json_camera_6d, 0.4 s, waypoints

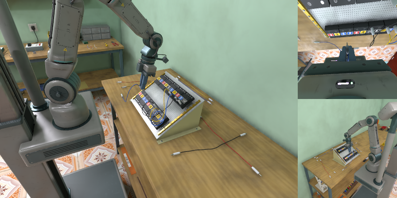R -32 -64 838, -22 86 46, 42 51 -75, 8. Base. Camera 564, 1 -84 -55
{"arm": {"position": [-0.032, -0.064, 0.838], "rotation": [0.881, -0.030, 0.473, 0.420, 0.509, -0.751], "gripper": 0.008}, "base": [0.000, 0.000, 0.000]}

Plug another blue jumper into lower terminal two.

{"arm": {"position": [-0.011, -0.033, 0.852], "rotation": [0.882, -0.032, 0.471, 0.420, 0.506, -0.753], "gripper": 0.000}, "base": [0.000, 0.000, 0.000]}
